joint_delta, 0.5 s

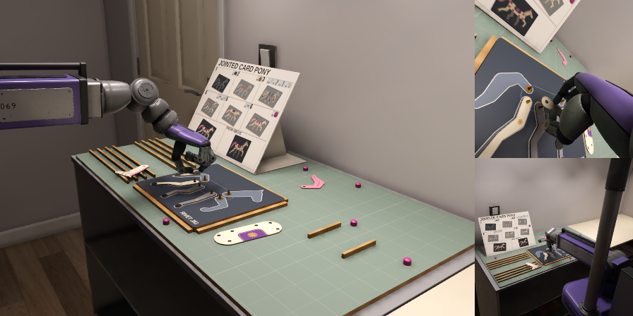R joints -10 86 14 -29 -55 31, 646 35 57, -1 -20 -98, 97 -24 4, 0, tips 18 34 104, 19 60 104, 7 32 72, -8 28 67, -17 31 59. Torso joints 697. Base. Camera 326 -933 452, 38 86 -33, 91 -41 0

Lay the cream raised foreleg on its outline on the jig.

R613483513562590314501t500502498i501495498m500500500r500500499l501500501 B500500500
